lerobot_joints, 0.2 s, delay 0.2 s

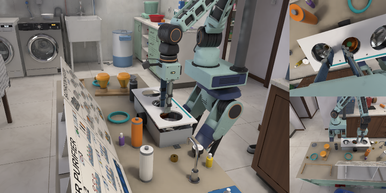R joints -78 38 -49 105 36 53 13, 394 314 931, 1 0 -100, 0 -100 0, 33. Torso joints 352. Base. Camera 753 1117 1361, -29 -86 -41, -95 31 2
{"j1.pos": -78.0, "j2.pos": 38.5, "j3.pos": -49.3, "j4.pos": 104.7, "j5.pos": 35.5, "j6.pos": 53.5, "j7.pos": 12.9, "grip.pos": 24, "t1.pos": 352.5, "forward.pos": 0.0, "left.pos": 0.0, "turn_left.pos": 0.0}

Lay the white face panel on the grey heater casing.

{"j1.pos": -77.1, "j2.pos": 40.2, "j3.pos": -47.7, "j4.pos": 105.2, "j5.pos": 36.6, "j6.pos": 51.4, "j7.pos": 12.3, "grip.pos": 14, "t1.pos": 352.6, "forward.pos": 0.0, "left.pos": -0.1, "turn_left.pos": 0.0}
